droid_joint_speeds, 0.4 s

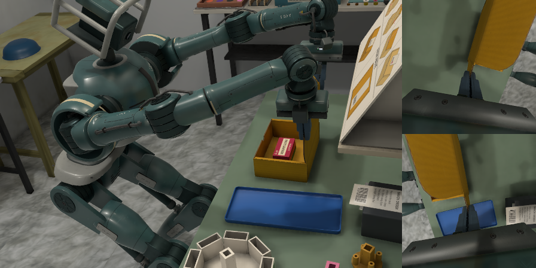R joints 109 11 -93 37 -68 100 -63, 608 -116 908, 0 20 -98, 100 4 1, 2. L joints 107 14 -86 39 -75 102 -57, 605 132 910, -1 -20 -98, -100 -6 2, 2. Torso joints 156. Base. Camera 783 -1037 1529, -37 76 -53, 93 35 -14

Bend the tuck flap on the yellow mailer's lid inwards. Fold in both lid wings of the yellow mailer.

[0.02, 0.13, -0.01, 0.27, 0.00, -0.11, 0.45, 1.00, 0.01, 0.15, -0.01, 0.33, -0.02, -0.14, 0.50, 1.00, 0.000, 0.000, 0.000, 0.000]
